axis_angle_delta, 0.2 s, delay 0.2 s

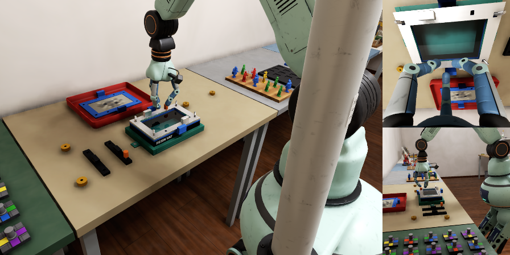R 467 -6 95, -1 -1 -100, 56 83 -1, 26, tips 0 -21 147, 18 11 146, -18 10 146. Base. Camera -133 478 509, 57 -61 -55, -69 -72 8

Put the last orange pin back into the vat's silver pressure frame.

position: -4.0 9.0 0.2; rotation: 0.03 -0.02 1.00 10.5; gripper: 2.6; thumb: 0.0 0.0 0.0; index: 0.0 0.0 0.1; middle: 0.0 0.0 0.0
